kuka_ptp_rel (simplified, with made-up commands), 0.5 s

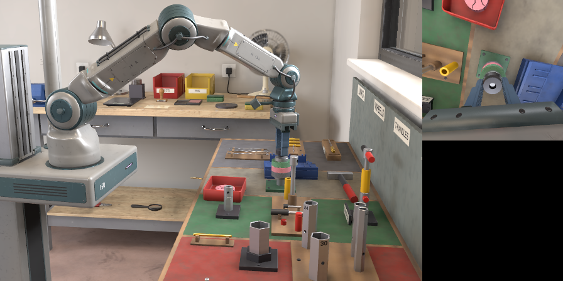R joints 1 50 32 78 -28 61 -168, 639 193 120, -1 0 -100, -41 91 0, 35. Torso joints 563. Base. Camera 755 -1314 522, -21 95 -24, 98 22 0

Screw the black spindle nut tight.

PTP_REL {A1 -6.88, A2 -2.45, A3 -11.97, A4 0.03, A5 10.12, A6 -2.18, A7 48.39}
GRIP(0.0)
